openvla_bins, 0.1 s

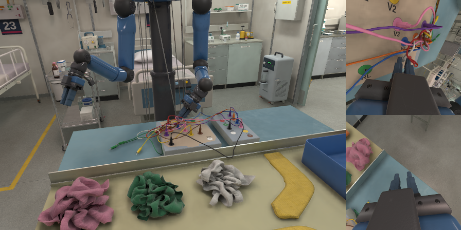R -483 -56 1047, -28 95 -13, -86 -19 47, 21. L 40 15 1260, -60 79 16, -77 -50 -40, 10. Base. Camera 630, -3 -91 -42

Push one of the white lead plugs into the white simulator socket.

128 128 128 128 128 128 57 133 122 126 127 128 128 0 128 128 128
